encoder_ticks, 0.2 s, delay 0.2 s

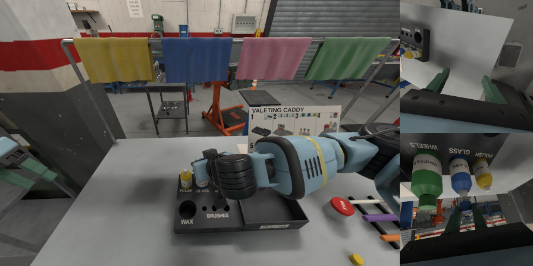R joints 114 29 -96 128 -145 79 -93, 496 -30 975, 72 25 -65, -33 94 0, 25. L joints 112 83 -74 107 112 -93 26, 417 410 1023, 1 -36 -93, 0 93 -36, 75. Torso joints 416. Base. Camera 195 -5 1336, 79 -4 -62, -5 -100 0
3348,2382,954,3506,400,2948,985,25,3320,2995,1207,3264,3323,995,2347,75,416,0,0,2048

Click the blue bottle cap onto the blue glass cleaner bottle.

3343,2384,949,3506,391,2946,986,0,3320,2995,1207,3264,3323,996,2347,75,416,0,0,2048
